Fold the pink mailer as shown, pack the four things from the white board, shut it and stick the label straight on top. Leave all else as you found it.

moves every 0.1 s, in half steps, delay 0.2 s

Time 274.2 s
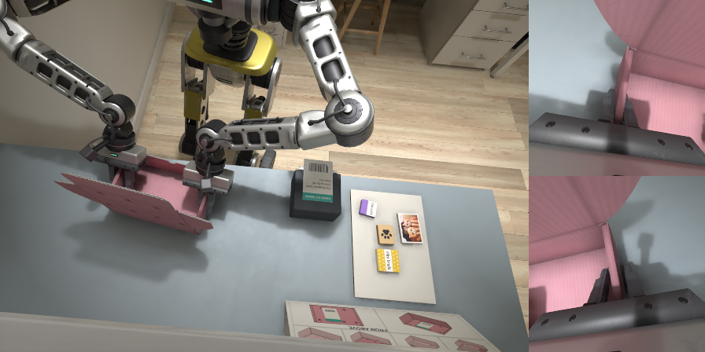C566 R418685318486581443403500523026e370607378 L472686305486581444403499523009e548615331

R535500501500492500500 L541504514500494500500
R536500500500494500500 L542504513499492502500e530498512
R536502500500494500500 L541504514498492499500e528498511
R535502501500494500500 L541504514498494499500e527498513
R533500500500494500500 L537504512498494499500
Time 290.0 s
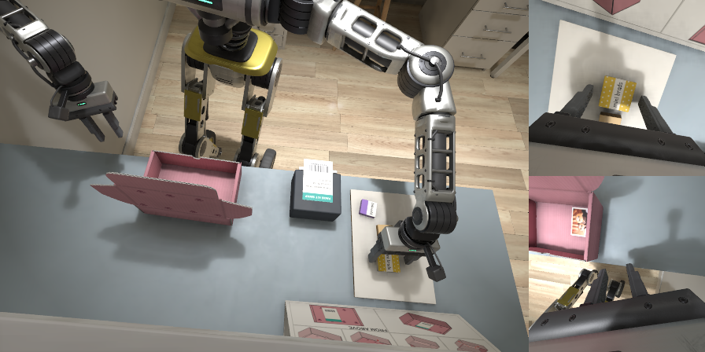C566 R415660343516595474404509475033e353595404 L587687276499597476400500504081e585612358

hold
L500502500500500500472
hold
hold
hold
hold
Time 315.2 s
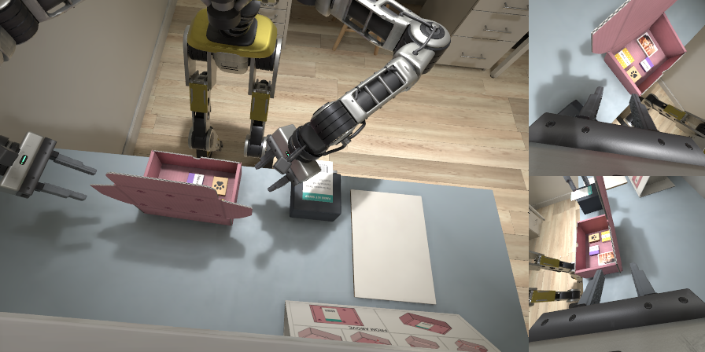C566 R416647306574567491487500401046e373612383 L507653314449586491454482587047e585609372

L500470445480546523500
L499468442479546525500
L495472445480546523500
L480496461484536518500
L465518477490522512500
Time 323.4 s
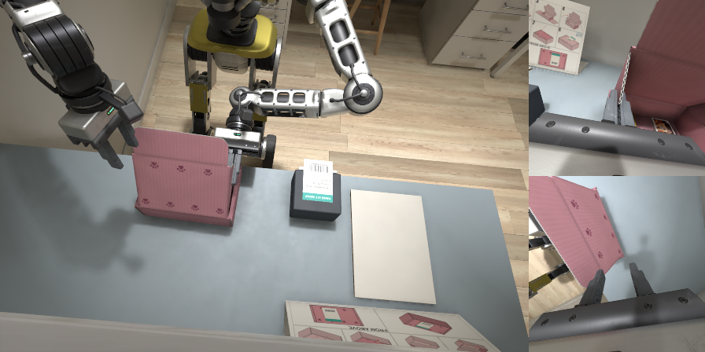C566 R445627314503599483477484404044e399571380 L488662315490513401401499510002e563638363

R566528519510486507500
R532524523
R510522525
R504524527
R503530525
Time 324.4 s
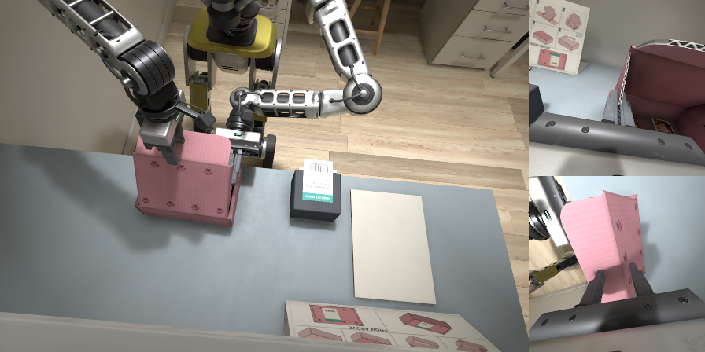C566 R460641324498599489488489401044e408573376 L488663315489512401401499511002e563638363

R496542483483500501500
R496540476477500502488
R495536478481500504500
R495530485486500503500
R495522490493500500500 L497498501
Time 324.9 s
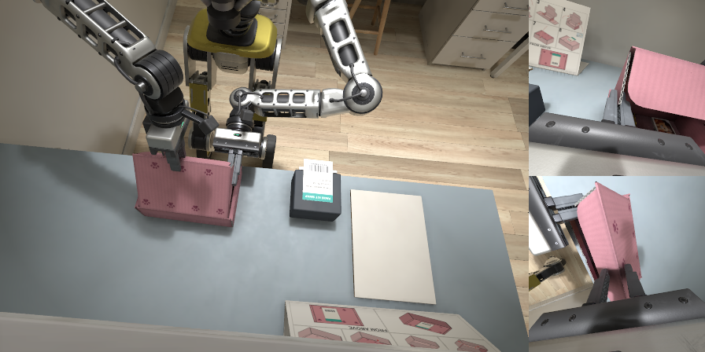C566 R460648320497597474489474404028e407573376 L488663315490513401401499510002e563638363

hold
R495514497500502500500
hold
hold
L497498501502502501512
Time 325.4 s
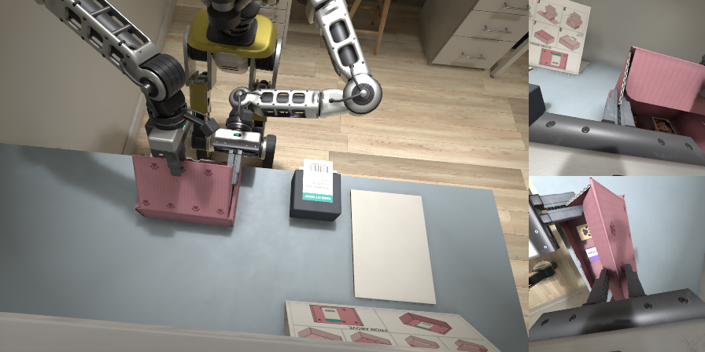C566 R460650319497595469489469406028e407573376 L488663315490513401400499510002e563638363

hold
L501502503
L504500524
L508496550e504506505
L513490561502504497500e513498506
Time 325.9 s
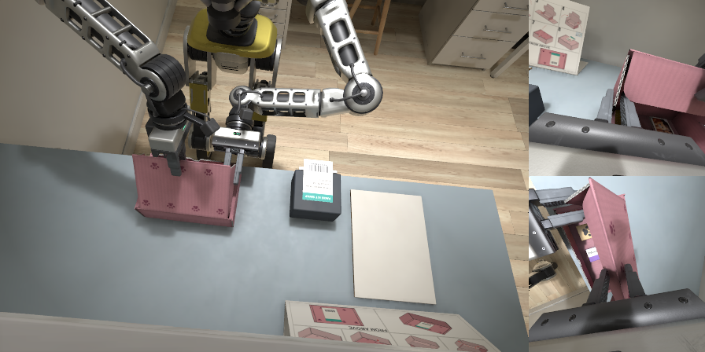C566 R460650319497595469489469406028e407573376 L488662317489514402401499511014e563638363

Re504498500 L517486554502510494505e530488510
L533482526503526485500e575452527
R497508498 L550476499506544476509
R498516506492502502500 L558472488508550469500
R498530518481502504500e503490507 L557474489508550469512
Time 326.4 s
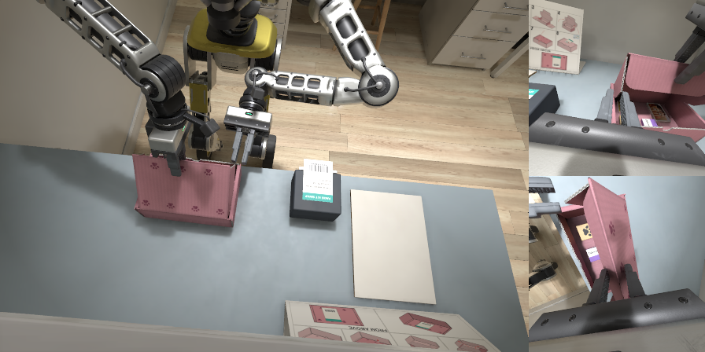C566 R460651319497595469489469406028e408572377 L493658327477517404403507525014e571634366

R499538523476500504500e502494504 L560478496506548468500
R498542525476500504504e501504498 L565482502501546465500
R499544523476502504500e501514491 L569488511492540461500
R500542522477502502500e504522486 L570498521481532459500
R500538519480500501500e505524484 L571504527477526459500
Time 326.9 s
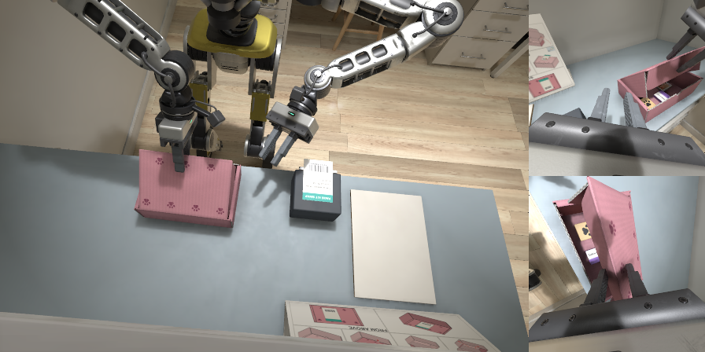C566 R460659325494586450490450414033e409571377 L512652327445534424432535564026e603612401

R501534517487500501500 L571508527475524458500
R501532517494500501500 L569506526475522458500
R500522512507500500500e506510494 L563506524476520460500e502460563
R500512507518500498500e491506499 L560506522478518464500
R500506504527502496500 L558506521478520464500
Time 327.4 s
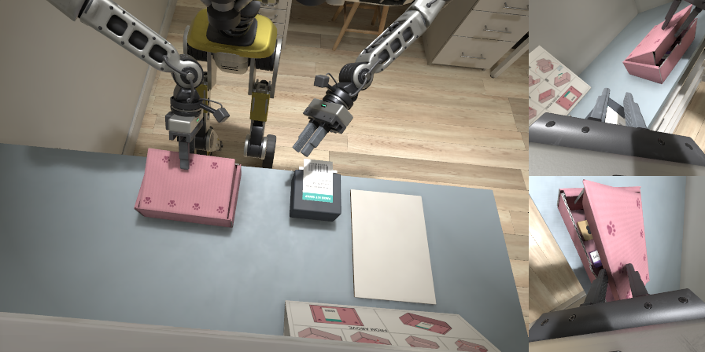C566 R461666329493581441491441420034e410575374 L529653333443538427462567565026e607612423

R500510504534502496500 L567506525474522459500
R500510504541500496500 L572506528474522455500
R501512506545500493500 L552504519482516469500
R501514506546500492500
R500518504545500493500
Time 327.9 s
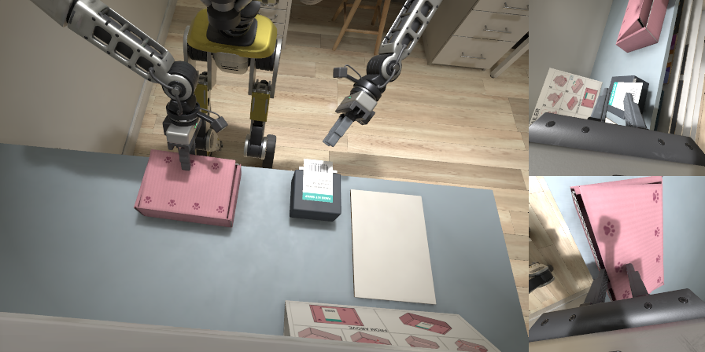C566 R461668331496595471489470405034e406580373 L547654340444543429503587550026e604593435

R498520503541500496500
R499522502534500496500 L500502500
R499522502528500497503
R499516502518500498503e510522492
hold
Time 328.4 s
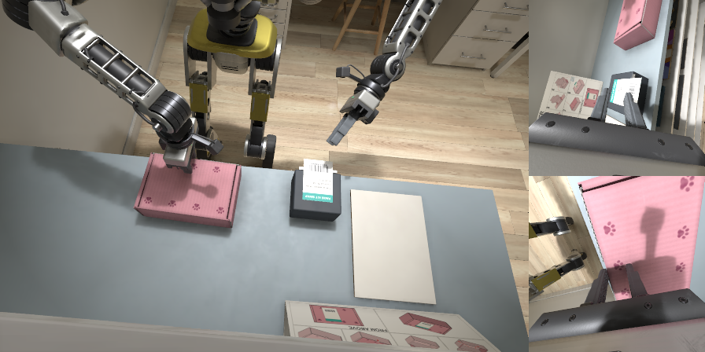C566 R461672332500600502488502401032e405590369 L547654340444543429504587550026e604594435

L500500500501500498500
R500506500
hold
hold
R500494500 L502518501492500502500
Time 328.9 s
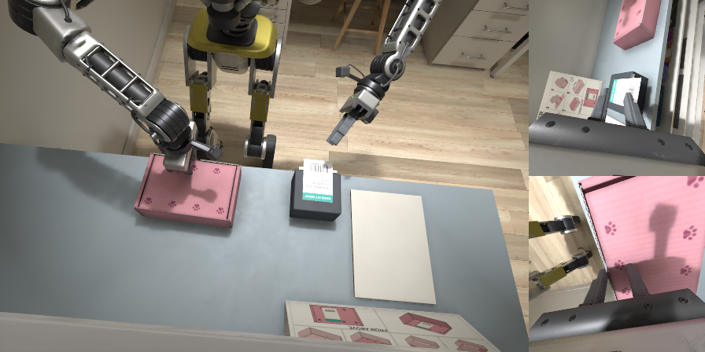C566 R461673332501600507488507401035e406592368 L547654340444544429505587550026e604593435

R500480500 L502534504484500502500e509570520
R498468499 L501540506480500501500e507572522
R492466497498500499497 L500544507480500501500e504570517
R479468491498500496500 L498550506477500502500
R470468488499500494500 L498550506476500501500e498560499
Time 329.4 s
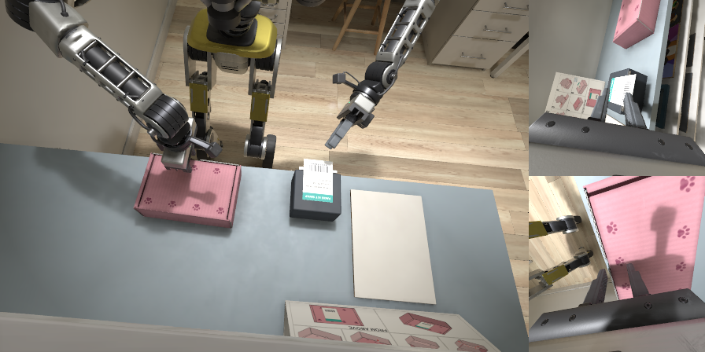C566 R460667331501600507488507401035e405590370 L548662341444533424503592538026e605608439

R453468481497500493497 L499542497478500500500e502534478
R435470475494502491493 L499530483486500500500e506516458
R423470472493502488500 L498518470491500499500e506506447
R421468471494500487497 L497510465496500500500e505496444
R421468471494500487500 L497506472497500501500e504494457
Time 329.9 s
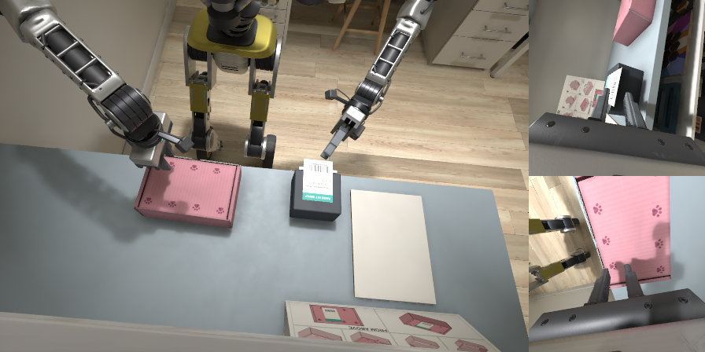C566 R448659327507600503488504401025e396588373 L548671339444519420502597523026e606617436

R421470471493500488500 L499502487
R444478480495500492500
R477490492
hold
L500500500500500500474
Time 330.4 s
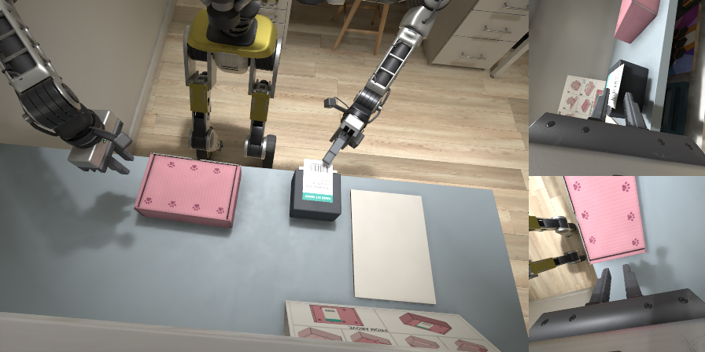C566 R430652320518598498488500401022e381589381 L547672335444518419502598521026e606617427

L500500500
hold
hold
hold
hold
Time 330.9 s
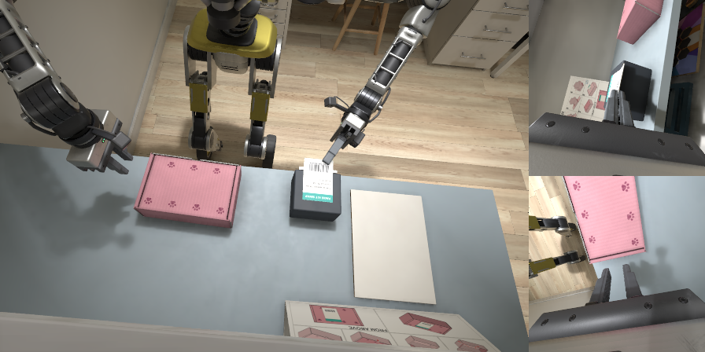C566 R430652320517599498488500401022e381589381 L547671334443515419501598518000e607617427

L498496499509500497500e501490506
L499478497511500498500
L500456493510500499500
L498444492510500499500
L497436491510500499500
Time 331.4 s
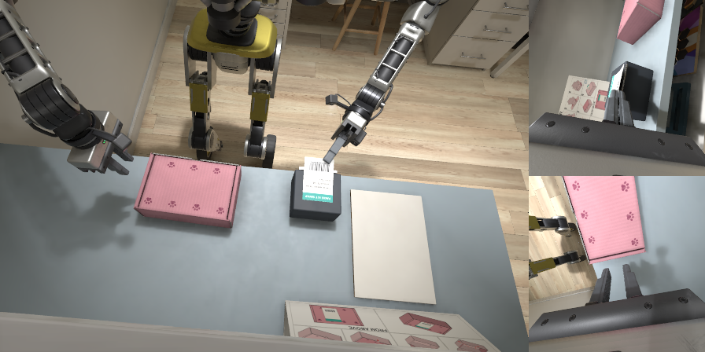C566 R430652320517599499488501401022e381589380 L547668334444519420501597522000e607615429

L490430489510500499500
L470432483510502499500
L448438481507502500500
L435452479506502499500
L431466481504502500500e501534458
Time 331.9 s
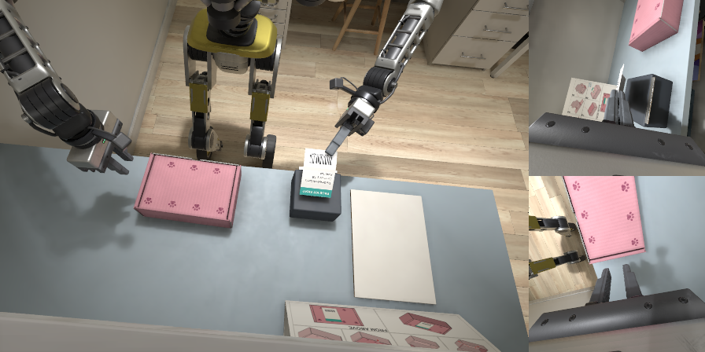C566 R430652320517599498488500401022e381589380 L541649330443528423503595532000e607609431

Re500502500 L425478483504502500500e500526441
L412488481504502500500e495506416
L402496482506502499500e486482389
L397510486507502500500e474474378
L395516489506502502500e461476372
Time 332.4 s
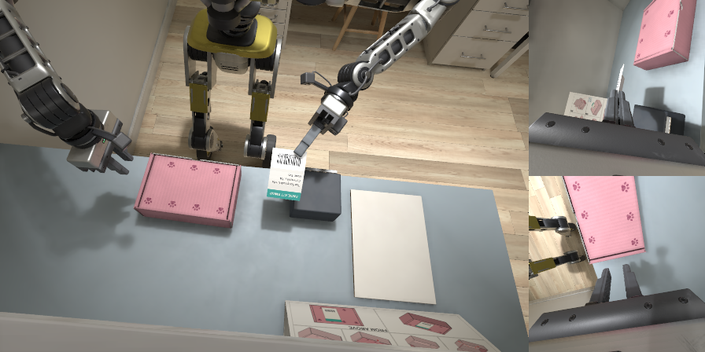C566 R431652320517599498488500401022e381589381 L519644325442532425504593536000e605612411

L395522494506500502500e448482374
L395522494507500500500
L395524494507500500500
L393520495507502500500
L395514496506502499500
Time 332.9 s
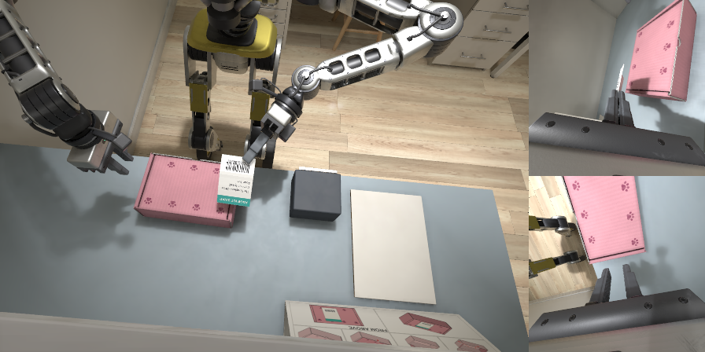C566 R430652320517599498488500401022e381589380 L490649323441536428504591542000e590608378

L393508495506500499500e398496418
L393504495506500499500e394492429
L408498495
L449498498503500499500
L486498500
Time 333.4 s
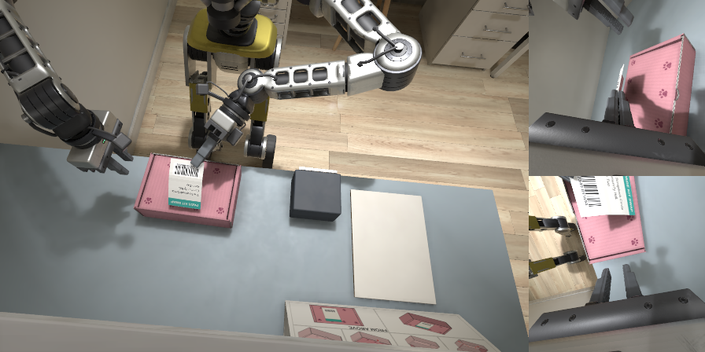C566 R430652320517599498488501401022e381589380 L463651321441540430505589546000e564608358

hold
hold
L501514503
R507502497499500502500 L500526504
R537512483500500507500 L501530510
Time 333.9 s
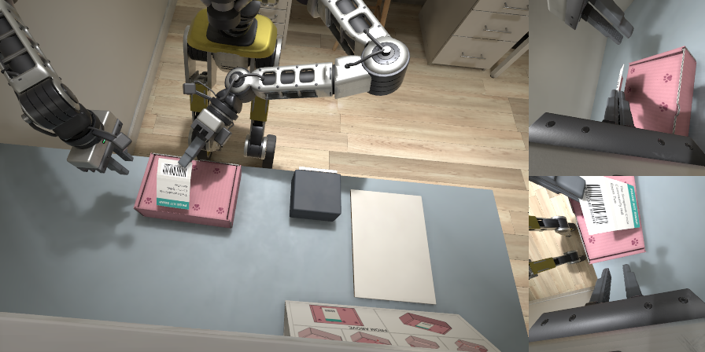C566 R430652320517599498488500401022e381589380 L461651321441541430505588547000e562608357

R571522467501500513500e584500452 L502528516
R590528461502500518500 L504528517
R590528461502500518500 L505528515
R576538468500500514500 L502528516498500499500
R558546476500500512500 L501528513497500501500
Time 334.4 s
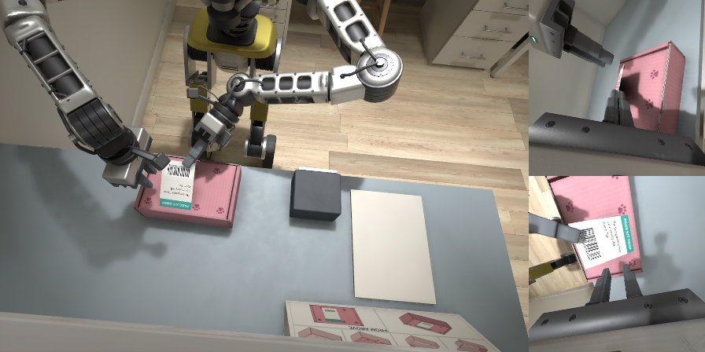C566 R448658312505600500488501401022e403591370 L461660325441541430505588547000e562615357

R532554487 L500530512494500501500
R509556497e517526492 L502528508494500501500e497522501
R497548501 L498516506
R499534502 L499504502
R500518500
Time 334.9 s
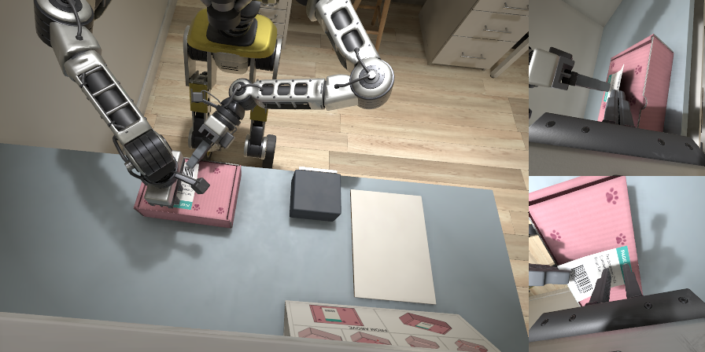C566 R456671309500600500488500401022e414599366 L461666328441538429505590544000e561621357

R500512500
hold
hold
L503498499498500499510
L503498499498500499509
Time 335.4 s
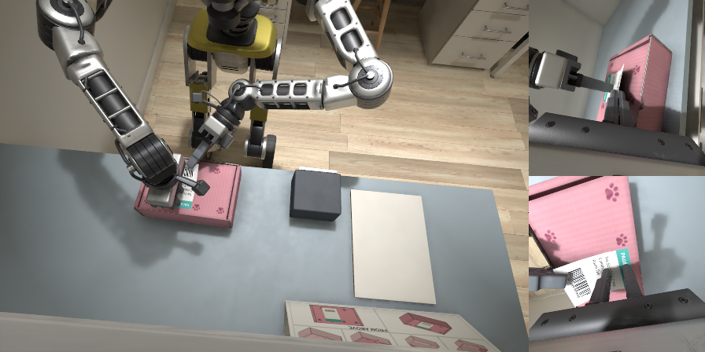C566 R456672309500600500488500401022e414600366 L461667328441538429505590544000e561621357

L502500501
hold
L502498511502500501500
L504490524
L505482529507500500505
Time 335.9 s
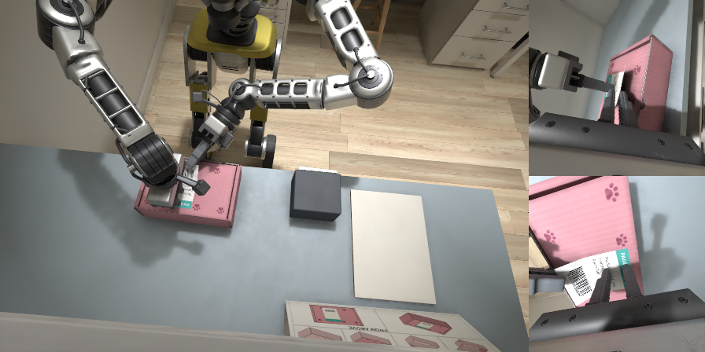C566 R456672309500600500488500401022e414600366 L462666329441538429505590544008e561621357

L505476525517500496500
L506472516529500495500
L510466507539500494500
L516464501544500495507e521414511
L523466498544500495500
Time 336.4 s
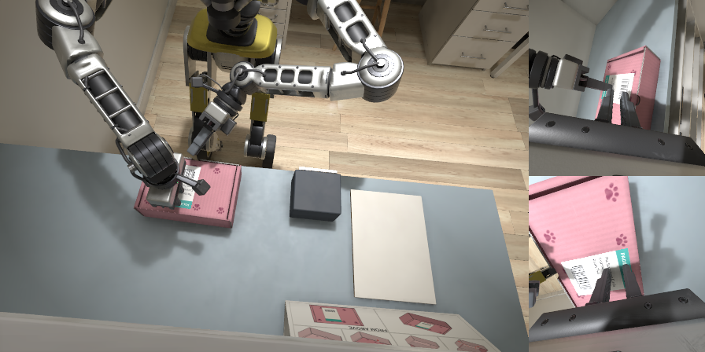C566 R456672309500600499488499401022e414600366 L464659334443553438508579560013e564611358

R500500500 L542472494537500495507
R500482500 L570478488528500497500
R502474516 L591484485522500500506
R504478541 L599486483517500499500
R507492559e465464513 L600490481514500497507
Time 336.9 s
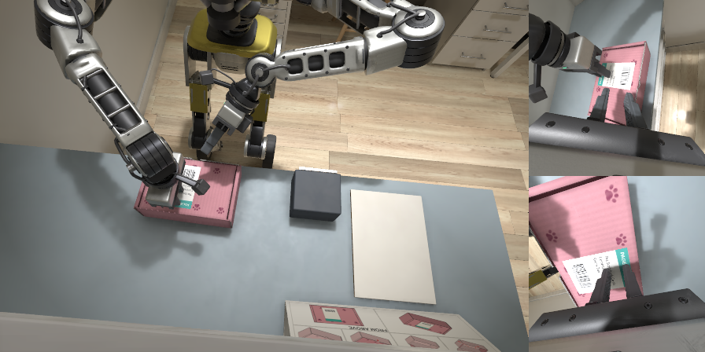C566 R456669310500600500488500401022e413598366 L478652332444571456510558581033e578596368

R507500566e467464514 L600492481511500498500
R506508557e476476511 L580496487508500498500
R504516531 L538498496
R500522512
R499526502
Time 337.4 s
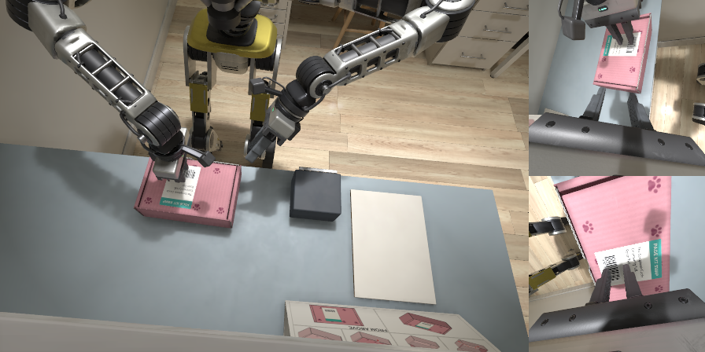C566 R458670324500600499488499401022e406591369 L500649328445575463510551586040e592597383

R500520500
R502510501
hold
hold
hold
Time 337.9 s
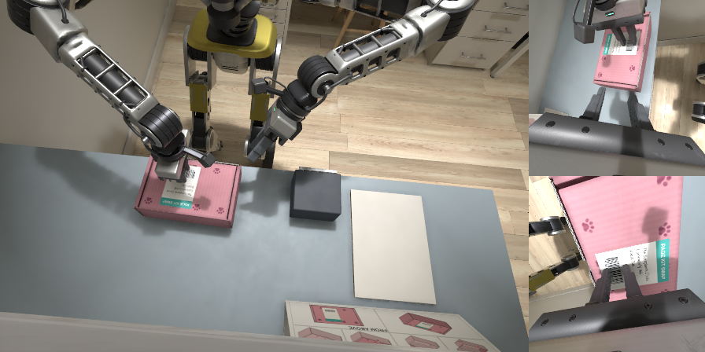C566 R457673325500600499488499401022e406593369 L499649329445575463510550586040e592597383

hold
hold
L502502497
L500502496
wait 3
R502482501
R500454500
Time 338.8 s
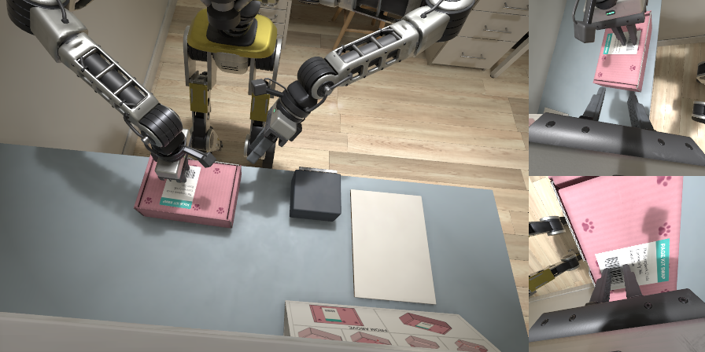C566 R457673325500600499488499401022e406593369 L499650328445575463510550586040e592597383

R488436500501500498500
R473438504499500497506e471464519
R443450506500500493500e444470528 L500500500
R418458509499500490507e417480539
R401464512500500488500e407490547
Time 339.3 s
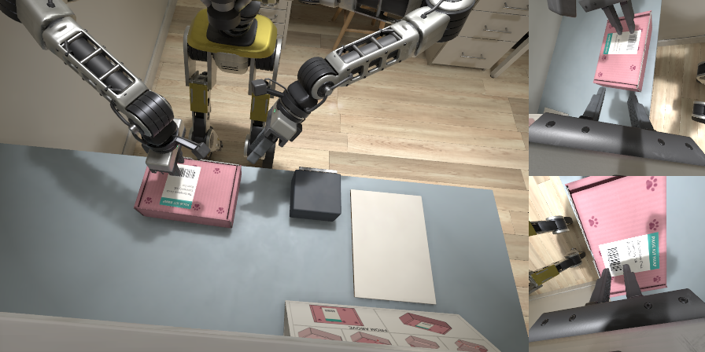C566 R454660325501600499488499401028e399586373 L499650328445575463510550586040e592597383

R401464512499500490506e411494552
R401466512499500490500e419500555
R410466511499500490500e430504553
R442480508500500493500e459504533
hold
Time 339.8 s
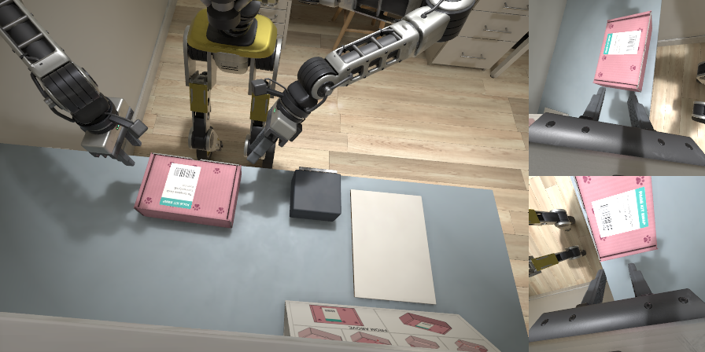C566 R430651328511599498488500401040e379584384 L499650328445575463510550586040e592597383

hold
hold
hold
hold
hold
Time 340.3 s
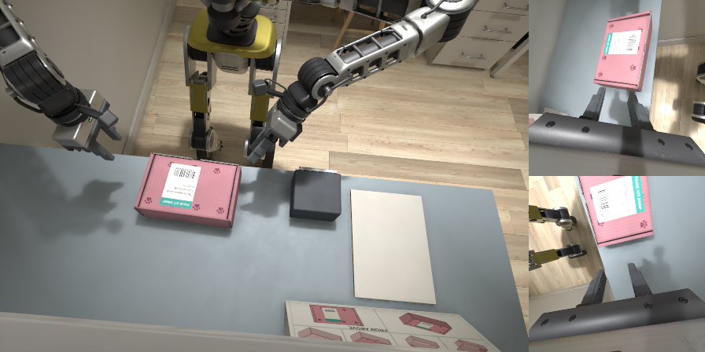C566 R423648329514599498488500401040e374585388 L500650328445575463510550586040e592597383

hold
hold
hold
hold
hold
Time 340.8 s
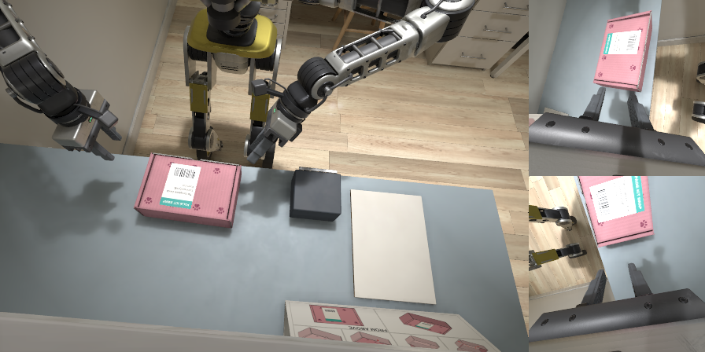C566 R423648329514599498488500401040e374585388 L499650328445575463510550586040e592597383

hold
hold
hold
hold
hold
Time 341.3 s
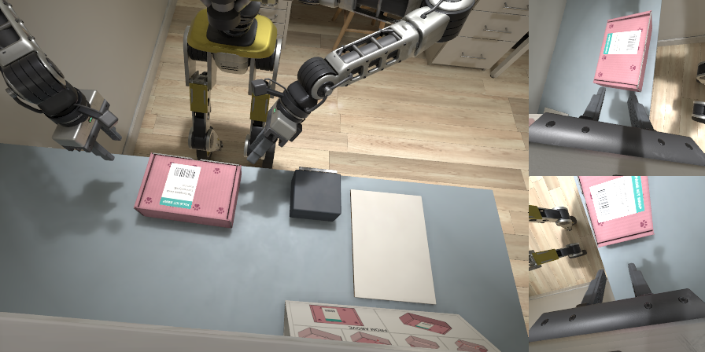C566 R423648329514599498488500401040e374585388 L499650328445575463510550586040e592597383

done
